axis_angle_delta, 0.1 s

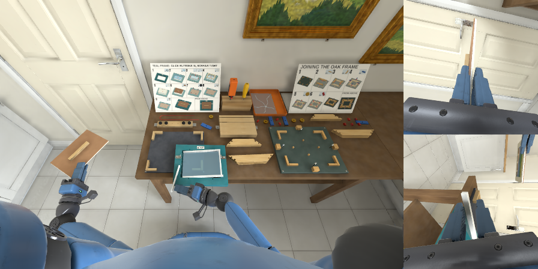R 357 106 52, 33 89 -31, 2 32 95, 22. L 414 502 179, 100 9 -1, -1 -1 -100, 10. Base. Head 0 55. Camera 102 0 856, 57 0 -82, 0 -100 0

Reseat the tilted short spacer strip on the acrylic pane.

right position: 0.2 -0.2 0.9; rotation: -0.97 0.21 0.15 10.1
left position: 0.0 0.0 0.0; rotation: 0.48 -0.88 0.01 0.2; gripper: 0.0
base: 0.0 0.0 0.0
head: -0.1 0.0
